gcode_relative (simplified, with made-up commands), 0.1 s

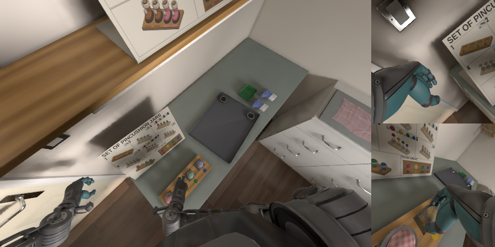R 150 42 82, 1 0 -100, 79 -62 0, 48, tips 14 14 124, 24 77 125, 7 78 125, -11 43 56. L 296 429 209, 0 2 -100, -96 -28 -1, 29, tips 15 -25 124, 24 -69 125, 6 -69 126, -10 -40 66. Base. Head -19 69. Camera 213 -18 871, 34 -12 -93, -33 -94 0

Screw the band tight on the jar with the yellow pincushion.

T1 G91 G1 X0.0 Y0.0 Z0.0 A-0.2 B0.1 C-0.1 S35.9
T1 M100 (thumb) -3.1 -11.1 1.5
T1 M100 (index) 1.0 5.6 0.5
T1 M100 (middle) 0.5 6.1 1.0
T2 G91 G1 X0.0 Y0.0 Z0.0 A0.0 B0.0 C0.0 S29.4
